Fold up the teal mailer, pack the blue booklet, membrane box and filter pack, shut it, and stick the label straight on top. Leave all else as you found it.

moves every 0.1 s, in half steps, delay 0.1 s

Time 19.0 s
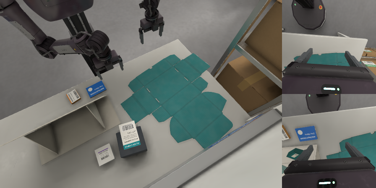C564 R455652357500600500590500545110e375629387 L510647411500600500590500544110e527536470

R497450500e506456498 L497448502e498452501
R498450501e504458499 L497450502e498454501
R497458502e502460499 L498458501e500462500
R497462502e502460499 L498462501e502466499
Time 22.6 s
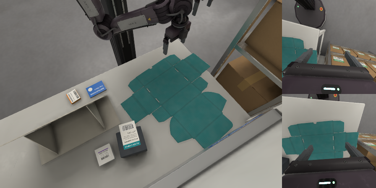C564 R537638381500600500580500559110e453614396 L583633444500600500581500559110e589522504

hold
R489500497499500498492 L491500496500500500492
R487502493 L489504492
R486504491 L491506491
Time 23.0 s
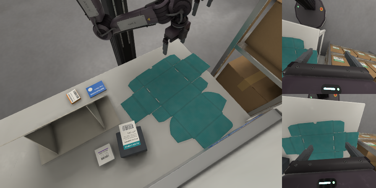C564 R536638380500600500581500559102e452614396 L581634443499600500581500559110e590524505

R487504493499500498500 L491506491
R487504493 L488504490
R485504492497500499500 L487504489497502499500
R485504492 L488504490
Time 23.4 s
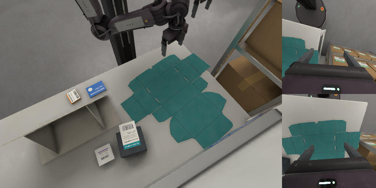C564 R533639378501600498581500559102e449614396 L580635440500600499581501559102e591533506

R485504492499500498500 L490504494500498500500
R485504492499500498500 L493504499500496500500
R487504493499500498500 L495506498
R486504491499500498500e496500500 L492504493e496542502
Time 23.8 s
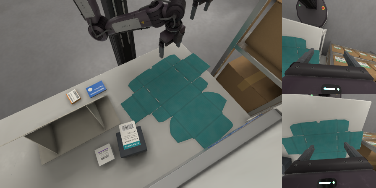C564 R531640377502600498581499559102e446615396 L579636439499600499580501560102e590543508

R485504492499500498500 L487504489e504532491
R485504492 L487504484499502498500e504532486
R486506491499500498500 L484506483e504534486
R486504491496500497500 L486504487e503528489
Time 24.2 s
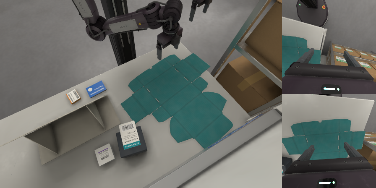C564 R528642374504600497580499559102e443615396 L576638436500600498580501559102e591549506

R481506490496500497492 L485506488500500500492e502530487
R454520472495500496500 L469522467498500501500e501570468
R423534448493500490484 L447540438496500500484e504598439
R406540434492500489500 L434548422495500498500e508590417
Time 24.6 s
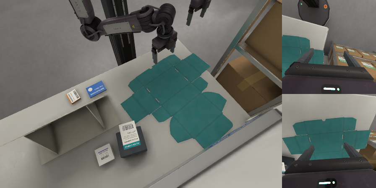C564 R519646368507599493580498559091e431615398 L570643429499600497580503559102e591563499

R404540433491500487487 L432548418495500498476e504574410
R406540434489500488500 L434548422496500500500e500560410
R410540437488500490492 L436548425496500500492e499544408
R413538438490500489500 L437548425496500500500e500530402
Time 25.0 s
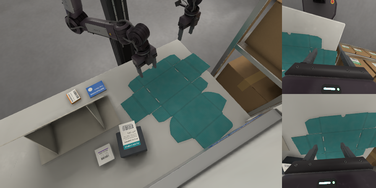C564 R496656351517597485580495560070e416612413 L554656408499600493580504559070e592577478

R414538439490500489500 L439546428496500500500e495524405
R441526461492502493500 L462530454496500500500e496510441
R477510487 L485508485
L496498502
